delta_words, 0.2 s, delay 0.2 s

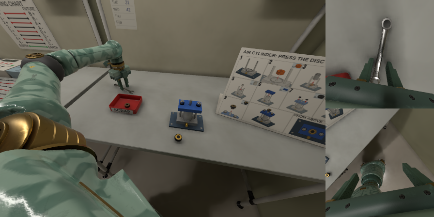R 398 131 23, 0 100 0, 75 0 -67, 110. L -241 374 587, 1 100 1, 59 -1 81, 32. Base. Head 42 44. Camera 394, 0 69 72, 100 0 0

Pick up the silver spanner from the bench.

R right 0 L down 10 B500500500
